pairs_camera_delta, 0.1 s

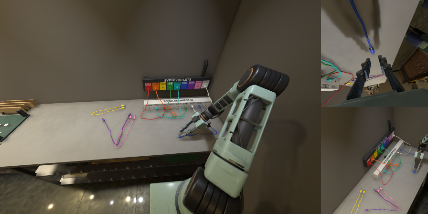R 169 188 798, -63 63 46, 17 68 -71, 29. Base. Head -4 44. Camera 756, 0 -72 -69

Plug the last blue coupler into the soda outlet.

position x=+2 y=+15 z=+18 rotation rx=+0.1 ry=+0.3 rz=+0.2 | head pan=+0.2 tilt=+0.1
